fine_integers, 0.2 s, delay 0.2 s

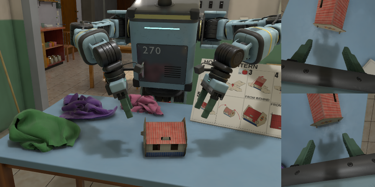R 588 -44 163, -8 34 -94, 97 26 1, 67. L 522 205 164, 9 -33 -94, -96 -27 0, 73. Base. Camera 1328 152 490, -92 -19 -33, -21 98 2
58841,-4374,16331,-17331,-22605,-3199,6740,52159,20473,16396,23086,-17567,4061,7346,0,0,0

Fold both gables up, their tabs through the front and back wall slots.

59226,-6012,20415,-17311,-22592,-3168,10178,51669,22017,20398,23074,-17594,4056,10288,-3,1,0
